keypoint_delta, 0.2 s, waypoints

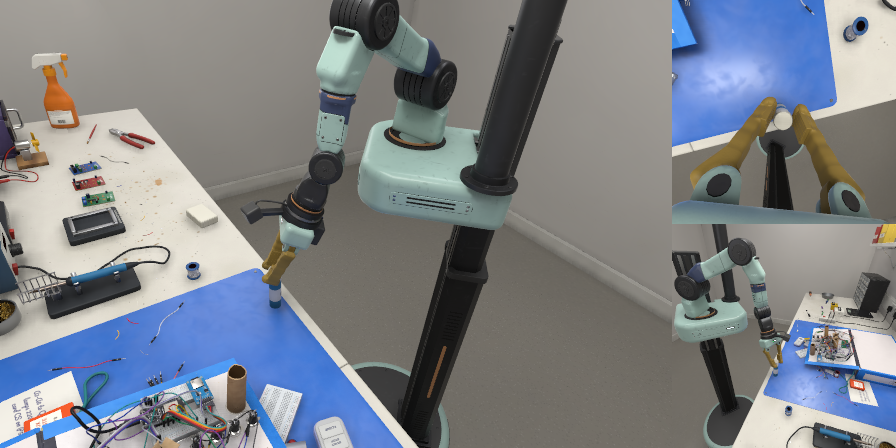R -76 496 565, -37 93 -5, -14 0 99, 20. Camera 581, 4 57 82, 100 -7 0

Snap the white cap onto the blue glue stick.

R500506500497501520503501479
